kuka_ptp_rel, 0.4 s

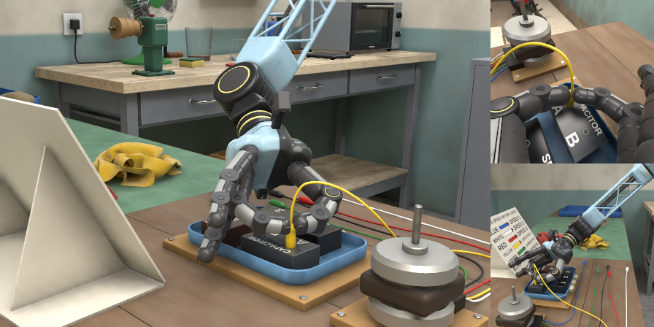R joints 44 87 45 78 20 44 -38, 820 41 69, 19 88 -44, 98 -20 4, 1, tips 0 -14 157, 30 97 176, 0 10 159, -30 102 174. Torso joints 663. Base. Camera 1174 658 333, -41 -88 -25, -91 42 1

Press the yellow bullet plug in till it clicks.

PTP_REL {A1 0.42, A2 -1.07, A3 0.26, A4 1.20, A5 0.17, A6 -0.28, A7 0.28}
GRIP(0.0)
SET_thumb({thumb_x 0.0, thumb_y -9.0, thumb_z 4.3})
SET_index({index_x 0.0, index_y 8.5, index_z -5.2})
SET_middle({middle_x 0.0, middle_y 12.7, middle_z 7.9})
SET_ring({ring_x 0.0, ring_y 10.8, ring_z -7.0})
